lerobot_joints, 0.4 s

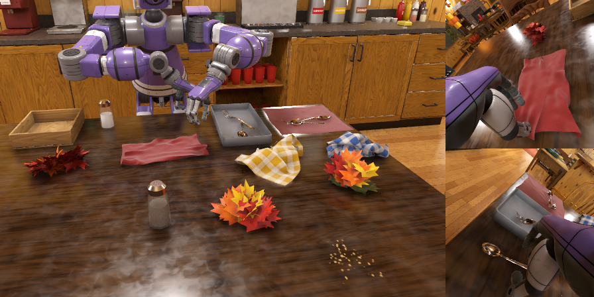R joints 111 22 -88 113 76 -54 2, 389 114 800, 0 1 -100, 0 100 1, 27, tips 16 18 107, 16 76 108, 6 43 74, -10 40 66. L joints 118 47 -84 91 95 -51 -15, 604 124 846, 3 -5 -100, -57 82 -6, 30, tips 15 -24 124, 21 -70 126, 4 -70 125, -13 -71 121. Torso joints 293. Base. Camera 1669 21 1258, -89 15 -44, 17 99 0
{"right_j1.pos": 111.3, "right_j2.pos": 21.8, "right_j3.pos": -88.3, "right_j4.pos": 113.4, "right_j5.pos": 76.1, "right_j6.pos": -54.4, "right_j7.pos": 1.6, "right_grip.pos": 28, "right_thumb_x.pos": 15.7, "right_thumb_y.pos": 17.9, "right_thumb_z.pos": 107.3, "right_index_x.pos": 16.2, "right_index_y.pos": 76.4, "right_index_z.pos": 108.3, "right_middle_x.pos": 6.4, "right_middle_y.pos": 43.3, "right_middle_z.pos": 74.1, "right_ring_x.pos": -9.9, "right_ring_y.pos": 40.3, "right_ring_z.pos": 65.7, "left_j1.pos": 117.7, "left_j2.pos": 47.3, "left_j3.pos": -84.2, "left_j4.pos": 90.6, "left_j5.pos": 95.0, "left_j6.pos": -51.3, "left_j7.pos": -15.4, "left_grip.pos": 32, "left_thumb_x.pos": 14.8, "left_thumb_y.pos": -24.2, "left_thumb_z.pos": 124.1, "left_index_x.pos": 20.8, "left_index_y.pos": -69.7, "left_index_z.pos": 125.5, "left_middle_x.pos": 4.2, "left_middle_y.pos": -69.7, "left_middle_z.pos": 125.1, "left_ring_x.pos": -12.9, "left_ring_y.pos": -70.6, "left_ring_z.pos": 121.3, "t1.pos": 293.2, "forward.pos": 0.0, "left.pos": 0.0, "turn_left.pos": 0.0}

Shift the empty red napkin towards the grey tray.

{"right_j1.pos": 114.0, "right_j2.pos": 30.8, "right_j3.pos": -86.4, "right_j4.pos": 120.1, "right_j5.pos": 70.9, "right_j6.pos": -57.1, "right_j7.pos": 16.4, "right_grip.pos": 33, "right_thumb_x.pos": 15.9, "right_thumb_y.pos": 15.0, "right_thumb_z.pos": 108.3, "right_index_x.pos": 15.9, "right_index_y.pos": 79.2, "right_index_z.pos": 109.0, "right_middle_x.pos": 6.4, "right_middle_y.pos": 43.3, "right_middle_z.pos": 73.8, "right_ring_x.pos": -9.9, "right_ring_y.pos": 40.4, "right_ring_z.pos": 65.7, "left_j1.pos": 119.3, "left_j2.pos": 48.8, "left_j3.pos": -86.0, "left_j4.pos": 95.8, "left_j5.pos": 87.8, "left_j6.pos": -50.5, "left_j7.pos": -2.2, "left_grip.pos": 32, "left_thumb_x.pos": 15.0, "left_thumb_y.pos": -24.6, "left_thumb_z.pos": 124.1, "left_index_x.pos": 20.8, "left_index_y.pos": -69.8, "left_index_z.pos": 125.5, "left_middle_x.pos": 4.3, "left_middle_y.pos": -69.8, "left_middle_z.pos": 125.0, "left_ring_x.pos": -12.9, "left_ring_y.pos": -70.7, "left_ring_z.pos": 121.3, "t1.pos": 292.1, "forward.pos": 0.0, "left.pos": 0.0, "turn_left.pos": 0.0}
